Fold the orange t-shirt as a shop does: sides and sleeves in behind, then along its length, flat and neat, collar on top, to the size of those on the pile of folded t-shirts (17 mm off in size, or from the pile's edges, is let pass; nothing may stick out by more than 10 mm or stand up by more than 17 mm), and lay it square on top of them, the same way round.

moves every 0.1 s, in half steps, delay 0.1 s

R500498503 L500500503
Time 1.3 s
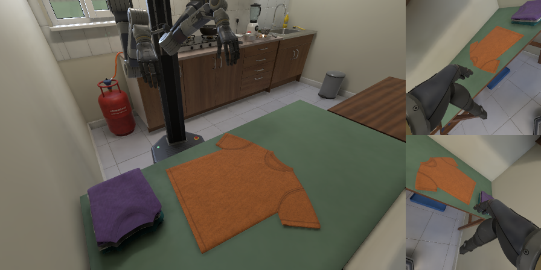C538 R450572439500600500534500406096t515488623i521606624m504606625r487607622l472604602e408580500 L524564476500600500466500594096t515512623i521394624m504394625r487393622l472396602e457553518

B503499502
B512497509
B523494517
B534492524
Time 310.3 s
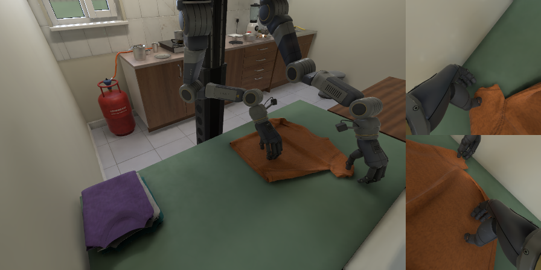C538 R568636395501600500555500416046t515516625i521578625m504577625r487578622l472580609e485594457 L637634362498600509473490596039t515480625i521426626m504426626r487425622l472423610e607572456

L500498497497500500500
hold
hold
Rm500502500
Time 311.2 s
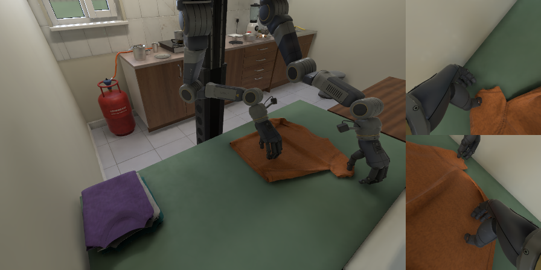C538 R568634395500600500555500417048t514515624i520577625m504579626r487578622l472580609e485594457 L638633362498600508472491596040t515481625i521426626m504426626r487425622l472423610e607571455

R495470493t501501501 L503490508496492499500
R492476488501500501500 L505492507496492499500
R487484481 L504496504496494499500
R486490477 L504500504499496499500t500501500r500499500
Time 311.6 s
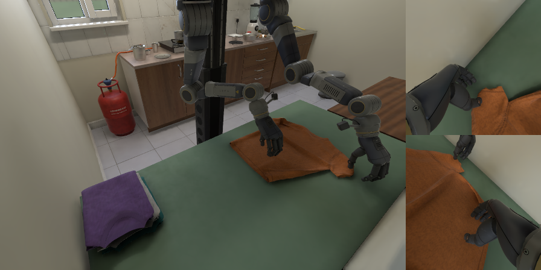C538 R566628393500600501556501417046t515516625i521577626m504578626r487578622l472580609e486594455 L639632363498600505466495594041t515481625i521425626m504425626r487424622l472422610e606574458

R481494470 L504498504499496499500
R476496463 L503498505497496497500
R475496459 L503500505
R476496458 L504502504497498500500i500499500m500499500l500499499
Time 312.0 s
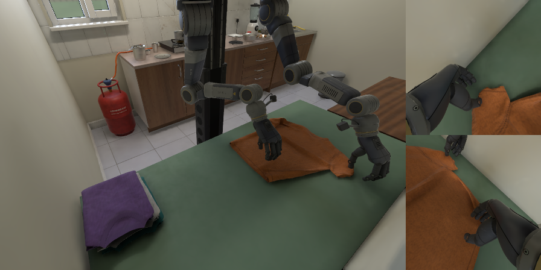C538 R562627386500600501556501417046t515516625i521577626m504578626r487578622l472580609e488594455 L640632363499600503464497593042t515482625i521425626m504425626r487424622l472422610e606575460

R478498459 L504502504497496500500
R481498462 L503504505499496499500l500499500
R487498467 L502502504499496499500
R491500471 L500502503499496499500
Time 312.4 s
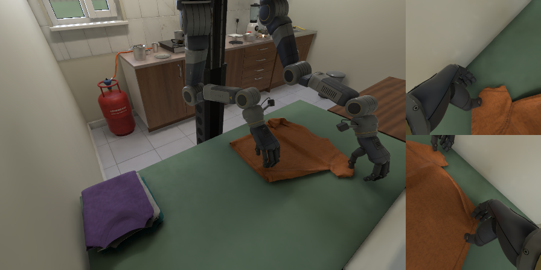C538 R558627376500600501556501417046t515516625i521577626m504578626r487578622l472580609e489595452 L641633364499600502461498592043t515482625i521424626m504424626r487424622l472421609e606576460

R496504480 L499504501
R499510489 L499508501499500499500
R502512494 L500510503
R503512497 L500508503
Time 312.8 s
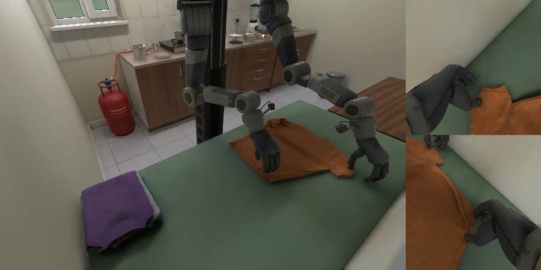C538 R557629372500600501556501417046t515516625i521577626m504578626r487578622l472580609e490595449 L641634364500600501460499592043t515482625i521424626m504424626r487424622l472421609e605576461

Lt500501500
hold
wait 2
R500502503
R502506504
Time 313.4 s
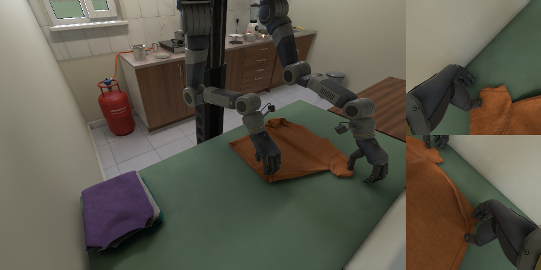C538 R557630372500600501556501417046t515516625i521577626m504578626r487578622l472580609e491595449 L641635364500600501460499592043t515483625i521424626m504424626r487424622l472421609e605576461

R502508504501500501500
R500508506503500503500
R502506504
R502506504501500501500 Lt500500499
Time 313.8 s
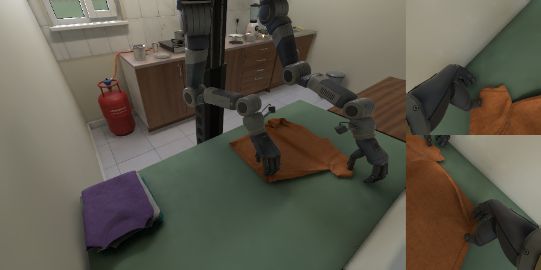C538 R558632372499600502556502417046t515516625i521577626m504578626r487578622l472580609e491595448 L641635364500600501460499592043t515483625i521424626m504424626r487424622l472421609e605576461

R502506504
R502506504501500501500
R500504503
hold
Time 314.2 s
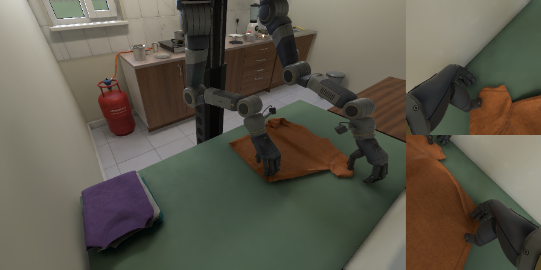C538 R558633373498600503556504417046t515516625i521577626m504578626r487578622l472580609e491595448 L641635364500600501460499592043t515483624i521424626m504424626r487424622l472421609e605576461

hold
Rt500501500i500498500r500497500l500497500 Lt500500501
R500498500t500505499i500496499m500498499r500493500l500493500
R501498499t500503500i500495500m500496500r500497500l500498500
R501500499t500502500i500498500m500499500r500496500l500495500
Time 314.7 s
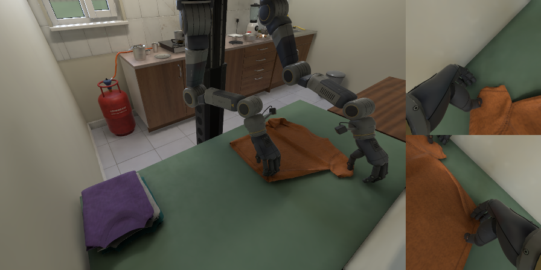C538 R558633373498600503556504417043t515518625i520575626m504577625r487575622l472577609e491595448 L641635364500600501460499592043t515482624i521424626m504424626r487424622l472421609e605576461

R503500500t500508499i500495499m500498500r500496500l500496500
R501498499t500504500i501494500m500495500r500495500
R501498499t500504500r500496500l500496500
R501500499t500503500i500496500m500492500r500495500l500495500
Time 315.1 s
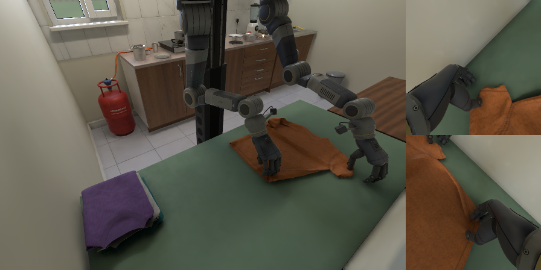C538 R559633372498600503556504417032t515524624i521569625m504574625r487569622l472572609e491595447 L641635364500600501460499592043t515482624i521424626m504424626r487424622l472421609e605576461

R501500499t500504500i500496500m500495500r500496500l500495500
R501498499t500504500i500495500m500495500r500495500l500494500
R501498499t500503500i500495500m500495500r500496500
R501500499t500504500i500495500m500495500r500495500l501494500
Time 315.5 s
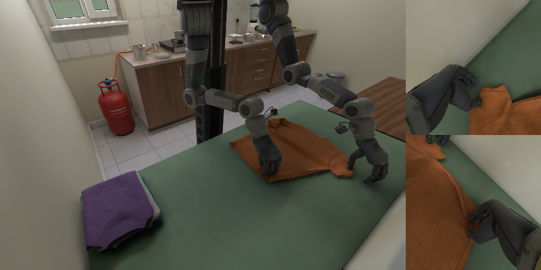C538 R559633372498600503556504417022t515528624i521564626m504566625r487564622l472566609e491595446 L641635364500600501460499592043t515482624i521424626m504424626r487424622l472421609e605576461

R501500499t500504500i500495500m500495500r500495500
Rt499504500i500495500m500495500r500494500l500494500
R501498499t499504500i500494500m500495500r500494500l500494500
Rt500504500i500494500m500495500r500494500l500494500
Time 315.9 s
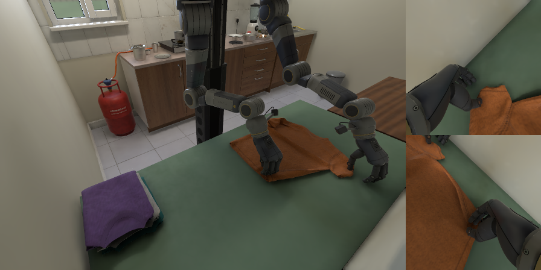C538 R560633371498600503556504417011t515532624i521558626m504560625r487557622l473559610e491595445 L641635364500600501460499592043t515482624i521424626m504424626r487424622l472421609e605576461

Rt500504500i500494500m500495500r500494500l500494500
Rt500504500i500494499m500495500r500494500l500494500
Rt500505500i500494498m500495500r501495500
Rt500505500m500494500
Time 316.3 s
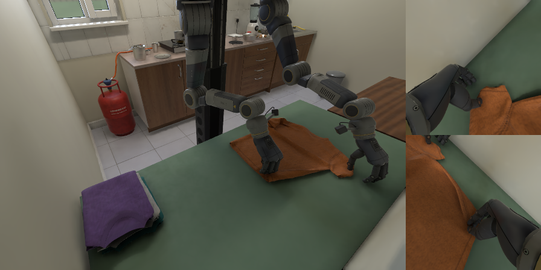C538 R560633371498600503556504417000t515537624i521551626m504553626r487550622l472551610e491595445 L641635364500600501460499592043t515482624i521424626m504424626r487424622l472421609e605576461

Rt500506500m500495500
Rt500507500 Lt500501500
Rt500507499
Rt501507498i499498500m500498499
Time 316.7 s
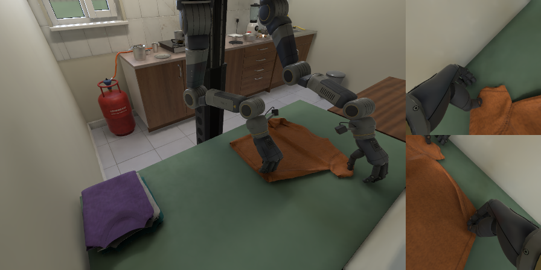C538 R560633371498600503556504417000t515540626i522550625m504548626r488547622l472549610e491595445 L641635364500600501460499592043t515482624i521424626m504424626r487424622l472421609e605576461

Rt502513495i499494498m500495498 L497502503t500499500i500501500m500501500r500503500l500503500
Rt502520491i498489495m501493496 Lt500494499i500503499m500502499r500506500l500507500
Rt503522490i498488495 L499504504t500497500i500504500m500504500r500503500l500502500
Rt503522491 L498504506t500496500i500502500m500502500r500504500l500504500
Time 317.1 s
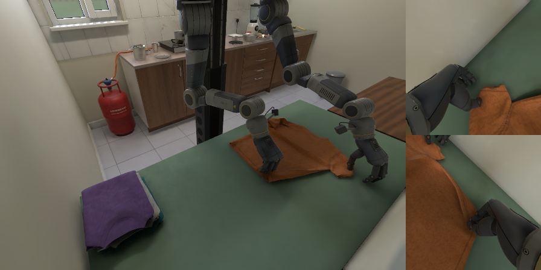C538 R560633371498600503556504417000t514542625i521549625m504547626r488547622l472549610e491595445 L641635364500600501460499592041t515482624i521425625m504425625r487427622l472425609e605576461

L498502506t501489498i500505499m500503499
L498502506t500496500i500503500m500504500r500502500
L498502506t501496500m500502500r500503500l501503500
L498502506t500500501i500501501m500502501
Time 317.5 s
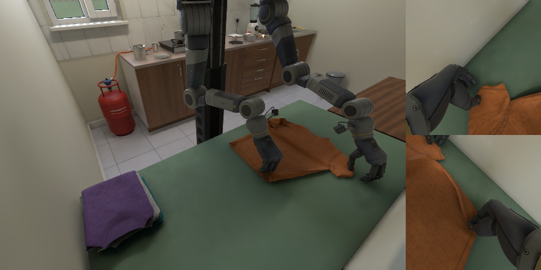C538 R560633371498600503556504417000t514542625i520549625m505547626r488547622l472549610e491595445 L641635365500600501460499592030t515475623i521430625m504429625r487430622l472428609e605577462

L496502507t500498501i500504500m500505500r500504500l500504500
L496502507t500498501i500505500
L498502509t500497501i500505500m500505500r500504500l500505500
L498502509t500496500i500505500m500504500r500503500
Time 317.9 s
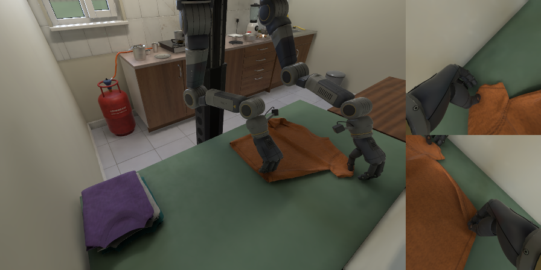C538 R560633371498600503556504417000t514542625i520549625m505547626r488547622l472549610e491595445 L640635365500600501460500592023t515472624i521434625m504434625r487434622l472432610e605578463

L496502507t501496499i500503500m500502500r500505500l500505500
L496504507t500498500i500503500m500503500r500503500
L498502506t500497499i500502499m500501499r500505500l500504500
L498502506t501491498i500505498m500503499l500503500
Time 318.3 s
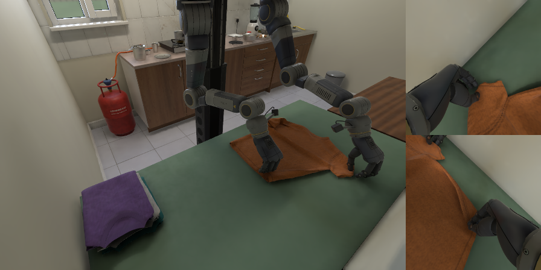C538 R560633371498600503556504417000t514542625i520549625m505547626r488547622l472549610e491595445 L640635366500600501460500592014t515467624i521438625m504437625r487439622l472438610e604579464

L496502507t500498501i500504500m500505500r500505500l500506500
L498500506i500502501m500504501r500505500l500506500
L498500506t500500501i500502501m500504500r500505500l501506500
L498504506t500497500i500504500m500505500r500506500l501506500
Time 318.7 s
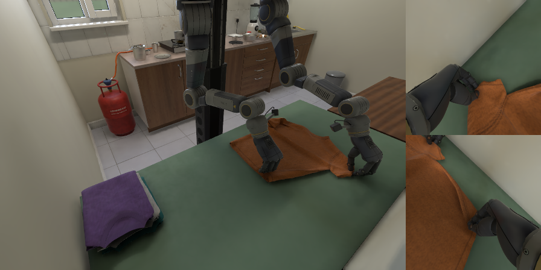C538 R560633371498600503556504417000t514542625i520549625m505547626r488547622l472549610e491595445 L640635367500600501460500592005t515462624i521443625m504442625r487445622l472444610e604580465

Li500505500m500505500r500506500l500505500
Lt500498501i500505500m500505500r500505500
R501500501 Lt500497501i500506500m500505500
Lt500496500i500507498m500505500
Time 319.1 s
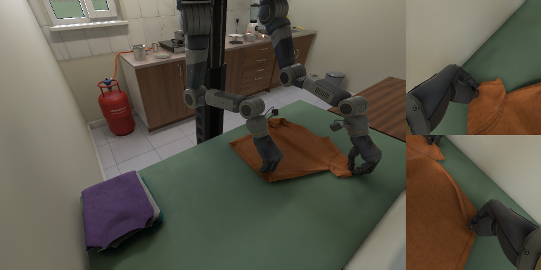C538 R560633371498600503556504417000t514542625i520549625m505547626r488547622l472549610e491595445 L640635368500600500460500592000t515460624i521445626m504448625r487452622l472450610e604580465

Lt500494500i500508498m500505500
Lt500492498i499508498m500502499
Lt501482493i498512495m500504497
Lt502474489i497517493m500506496
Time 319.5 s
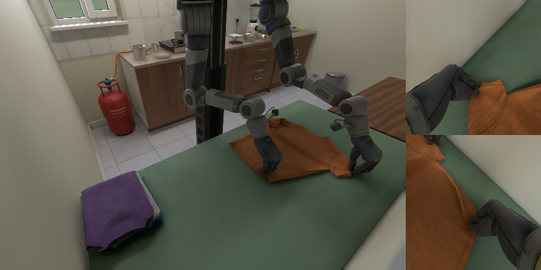C538 R560633371498600503556504417000t514542625i520549625m505547626r488547622l472549610e492595445 L640635367500600500460500592000t515460626i522447627m504452626r487453622l472451610e604580465

Lt503472488i498518493
hold
hold
Lt506473489
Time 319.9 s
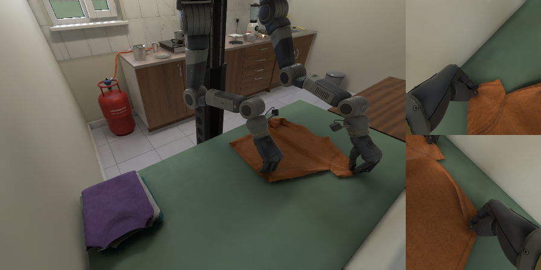C538 R560633371498600503556504417000t514542625i520549625m505547626r488547622l472549610e492595445 L639635368500600500460500592000t512459625i516447626m503455624r487453622l472451610e604580465

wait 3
L500500503
R500500500 L500498503499498501500
R500502500 L499492504
R499504501 L499484504499498499500
R499504501 L498478506
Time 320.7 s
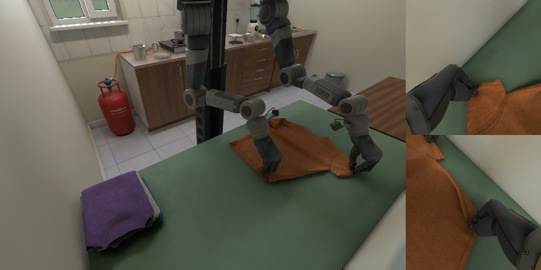C538 R560634370498600503556504417000t514542625i520549625m505547626r488547622l472549610e492595445 L639634368500600500459500591000t512459625i517447626m503455624r487453622l472451610e603580466

R499504501 L496476504497498500500
L498476506496498499500
L496478507497496497500
L495478509499496499500
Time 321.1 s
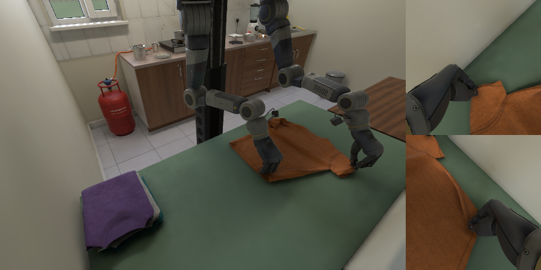C538 R560635370498600503556504417000t514542625i520549625m505547626r488547622l472549610e492595445 L639629369501600498457502590000t512459625i517447626m503455624r487453622l472451610e603582467

L494478510
L494478510497496500500
R499500501 L492480512
L492482512499498499500
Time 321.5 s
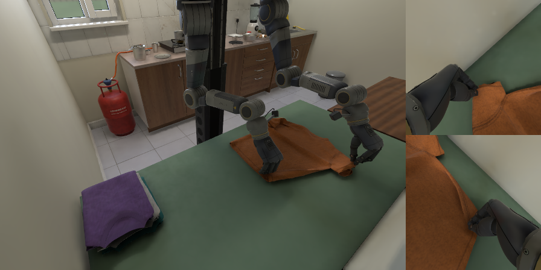C538 R560635370498600503556504417000t514542625i520549625m505547626r488547622l472549610e492595445 L638625371501600496455504589000t512459625i517447626m503455624r487453622l472451610e601583470

L495484512499498499500
L496488507499498499500
L498492506
hold
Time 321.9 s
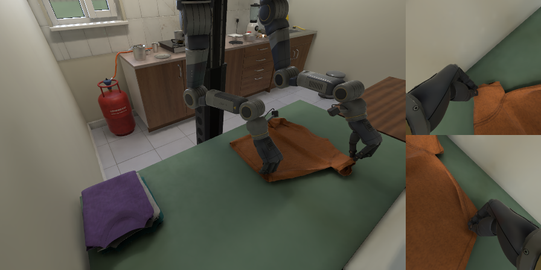C538 R560635370498600503556504417000t514542625i520549625m505547626r488547622l472549610e492595445 L637622372502600495454505588000t512459625i517447626m503455624r487453622l472451610e600585471

hold
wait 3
L496496504500498500500
R497500500 L495490509
L492484512499496499500
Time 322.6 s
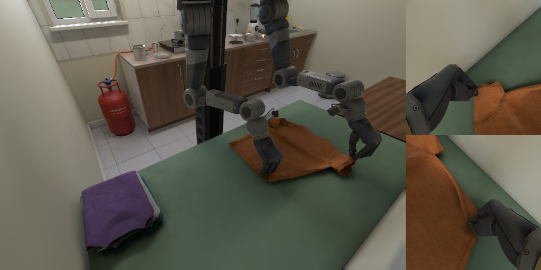C538 R560635370498600503556504417000t514542625i520549625m505547626r488547622l472549610e492595445 L637621373502600496453505588000t512459625i517447626m503455624r487453622l472451610e600585472

L492480515497496497500
R497498500 L488476519497496497500
R496498499 L486476522497494500500
L486476522497494500500
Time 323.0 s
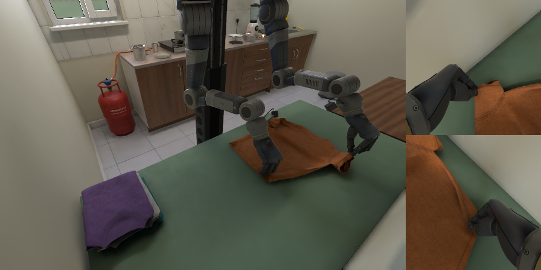C538 R560635370498600503556504417000t514542625i520549625m505547626r488547622l472549610e492595445 L635618376504600494451507587000t512459625i517447626m503455624r487453622l472451610e598587475

R494500500 L486478525499494499500
R494500500 L486480525497494497500
R494500500 L483486525497492497500
R496498499 L483488525497492497500
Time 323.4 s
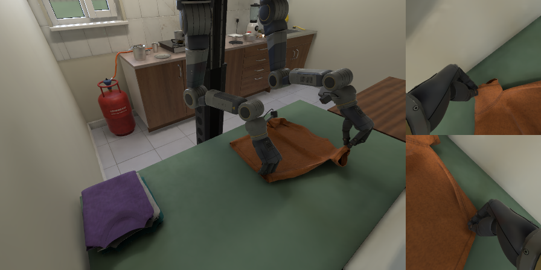C538 R559635370498600503556504417000t514542625i520549625m505547626r488547622l472549610e491595445 L632613381505600492447509584000t512459625i517447626m503455624r487453622l472451610e596589479

R496498499 L483490528497494497500
R494500500 L482492529497494497500
R494500500 L482492529496494496500
R493498499 L481492531496492496500
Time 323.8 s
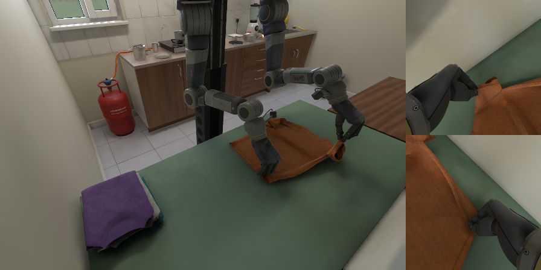C538 R558635369498600503556504417000t514543625i520549625m505547626r488547622l472549610e491595446 L629611386507599490442513581000t512459625i517447626m503455624r487453622l472451610e592592484

R493498499 L481494531496492496500
R493500499 L481496531496494496500
R493500499 L482498529496494496500
R493500499 L482500529494494498500
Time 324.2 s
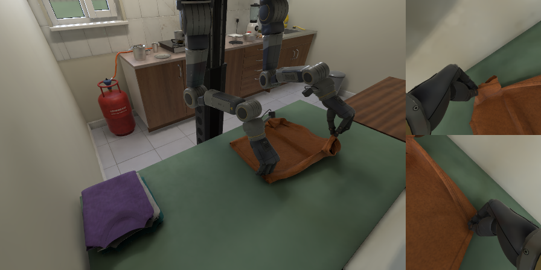C538 R556635369498600503556504417000t514543625i520549625m505547626r488547622l472549610e491595446 L625610393511598486439518577000t512460625i517447626m503455624r487453622l472451610e588594491

R493498499 L482504529496494496500
R494498498 L483508528496494496500
R493498496 L482514527496494496500
R491498498 L482518527496494496500
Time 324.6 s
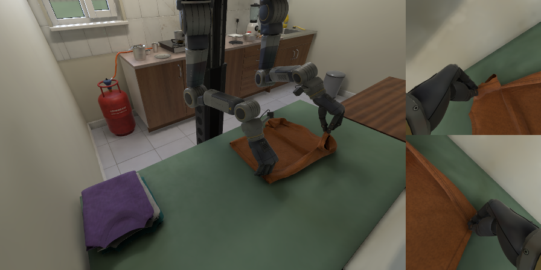C538 R555635368498600503556504417000t514543625i520549625m505547626r488547622l472549610e491595446 L621610399514597483435522573000t512460625i517447626m503455624r487453622l472451610e584595499

R493500499 L482520527496496496500
R494500500 L483520525496496496500
R494498500 L486522525497494495500
R496498499 L486522525497494495500
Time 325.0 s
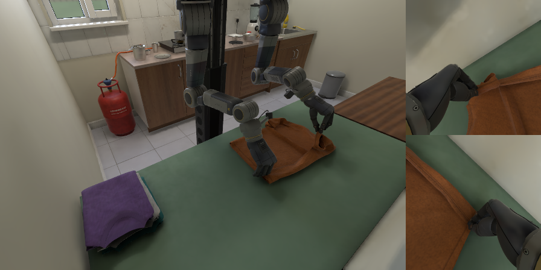C538 R554635368498600503556504417000t514543625i520549625m505547626r488547622l472549610e491595447 L618615404518596480433527570000t512460625i517447626m503455624r487453622l472451610e580595508

R496500499 L484522524496494496500
L486522522496496496500
R496498502 L487524521496496496500
R494498500 L487524521496494496500
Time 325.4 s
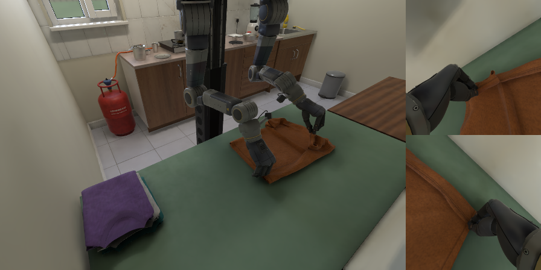C538 R553635367498600503556504417000t514543625i520549625m505547626r488547622l472549610e491595447 L615620409522595478432531566000t512460625i517447626m503455624r487453622l472451610e577594515

L487524521497494495500
R497500500 L488524516497496495500
R496500502 L491520513497496497500
L494514510499498499500
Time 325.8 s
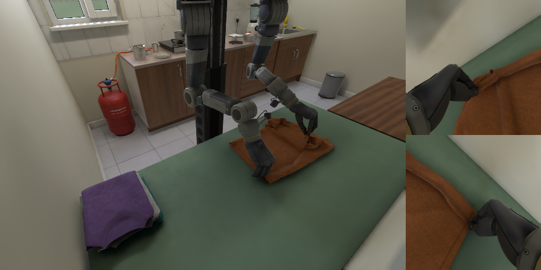C538 R552635367498600503556504417000t514543625i520549625m505547626r488547622l472549610e491595447 L612625413527593476431536562000t512460625i517447626m503455624r487453622l472451610e575593521

R497498500 L496508507499500499500
L498504506
hold
hold
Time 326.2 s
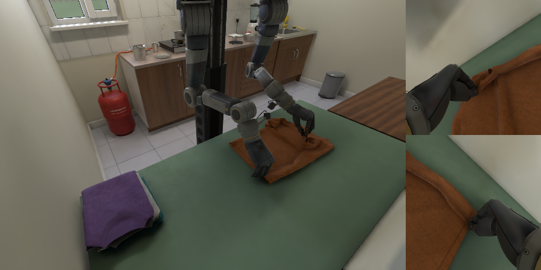C538 R552635367498600503556504417000t514543625i520549625m505547626r488547622l472549610e491595448 L612628414527593475430537561000t512460625i517447626m503455624r487453622l472451610e575593523

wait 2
L499500501499498499500
L499502504
L496506507
L495508509
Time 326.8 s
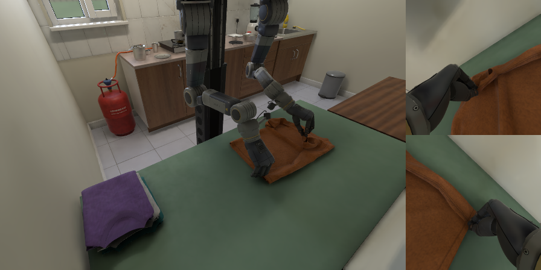C538 R552635367498600503556504417000t514543625i520549625m505547626r488547622l472549610e491595448 L612628415528593475430537561000t512460625i517447626m503455624r487453622l472451610e575593523

L495508509499498499500
L495508512
L494510513499498499500
L495510512497498497500
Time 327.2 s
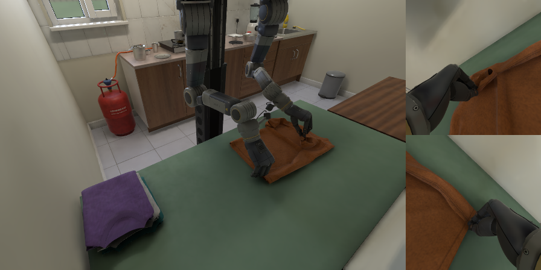C538 R552635367498600503556504417000t514543625i520549625m505547626r488547622l472549610e491595448 L611630416529592475430538560000t512460625i517447626m503455624r487453622l472451610e574592525

L495508509497498497500
L495506509499498499500
L496506507
L499504504501498499500
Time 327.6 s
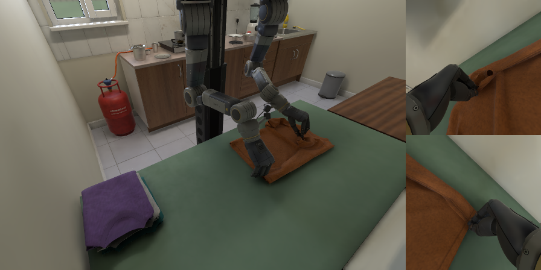C538 R552635367498600503556504417000t514543625i520549625m505547626r488547622l472549610e491595448 L610632418530592474429540558000t512460625i517447626m503455624r487453622l472451610e573592527

hold
hold
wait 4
Lt505478491i503516494m501501499r500498500l500499500
Lt504491496i504506498m501494501r500492500l499494500
